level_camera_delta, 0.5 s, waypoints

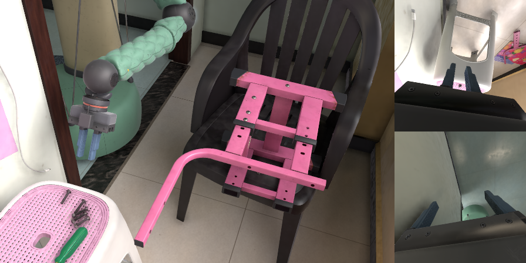R -691 382 601, 0 100 0, -95 0 32, 110. L -255 755 743, -18 84 -52, 95 2 -30, 23. Camera 1277, 3 66 75, 100 -5 0

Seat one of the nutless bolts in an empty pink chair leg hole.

R500500500500500500500 L480455390491496501500
